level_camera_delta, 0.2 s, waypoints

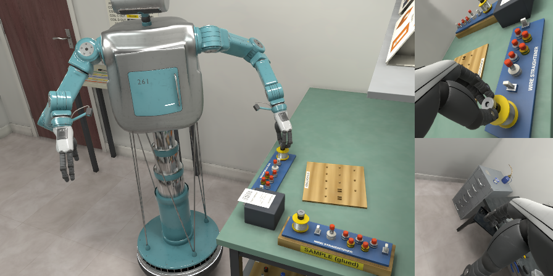R -494 697 1086, 0 100 0, 11 0 -99, 96, tips 15 -12 123, 21 106 124, 4 106 125. L 256 875 1443, 0 100 0, -36 0 93, 16, tips 16 -31 124, 25 -62 126, 7 -63 125. Base. Camera 1778, -4 49 87, 100 7 0

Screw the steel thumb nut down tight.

R500500500 L501500500500499500485t500494499i499504499m500503499 B500500500
